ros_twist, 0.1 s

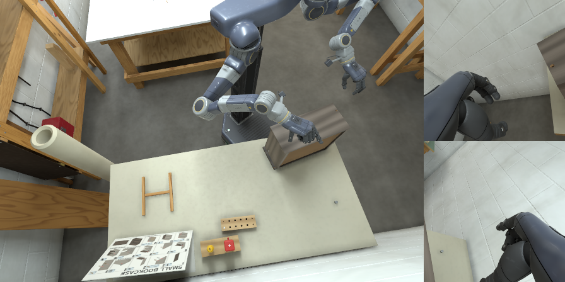R 521 -257 1192, 52 0 -86, 74 50 45, 71, tips 15 -12 123, 15 104 124, 6 43 74, -10 40 66, -22 39 60. L 452 173 1081, 28 0 -96, -96 0 -28, 38, tips 15 -20 124, 24 -73 125, 6 -74 125, -10 -40 66, -22 -39 60. Base. Camera 616 -718 2031, -36 18 -91, 60 79 -8

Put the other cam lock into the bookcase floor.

right_twist: {linear: {x: 0.000, y: 0.000, z: 0.000}, angular: {x: 0.00, y: 0.00, z: 0.00}}
right_gripper: {position: 0.071}
right_thumb: {thumb_x: 0.000, thumb_y: 0.000, thumb_z: 0.000}
right_index: {index_x: 0.000, index_y: 0.000, index_z: 0.000}
right_middle: {middle_x: 0.000, middle_y: 0.000, middle_z: 0.000}
right_ring: {ring_x: 0.000, ring_y: 0.000, ring_z: 0.000}
right_little: {little_x: 0.000, little_y: 0.000, little_z: 0.000}
left_twist: {linear: {x: -0.002, y: -0.006, z: -0.002}, angular: {x: 0.00, y: 0.00, z: 0.00}}
left_gripper: {position: 0.039}
left_thumb: {thumb_x: 0.000, thumb_y: 0.000, thumb_z: 0.000}
left_index: {index_x: 0.000, index_y: 0.000, index_z: 0.000}
left_middle: {middle_x: 0.000, middle_y: 0.000, middle_z: 0.000}
left_ring: {ring_x: 0.000, ring_y: 0.000, ring_z: 0.000}
left_little: {little_x: 0.000, little_y: 0.000, little_z: 0.000}
cmd_vel: {linear: {x: 0.213, y: -0.208}, angular: {z: 0.53}}
